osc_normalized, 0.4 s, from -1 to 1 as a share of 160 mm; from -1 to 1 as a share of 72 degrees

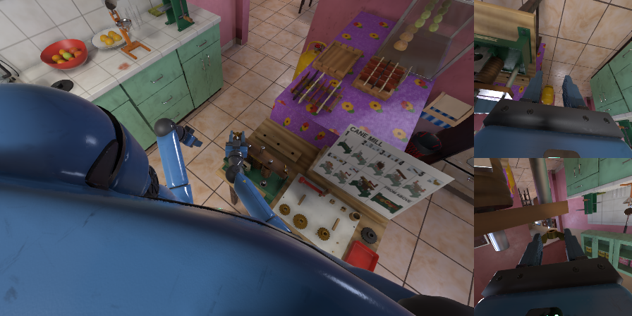R 522 220 1043, 92 36 -18, -37 93 0, 43. L 421 396 1014, 41 -11 -90, 26 97 0, 41. Base. Camera 88 26 1731, 41 19 -89, 41 -91 0

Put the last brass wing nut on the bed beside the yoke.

[0.004, -0.005, -0.029, 0.000, 0.000, 0.000, 0.13, 0.000, 0.000, 0.000, 0.000, 0.000, 0.000, 0.13, 0.000, 0.000, 0.000]
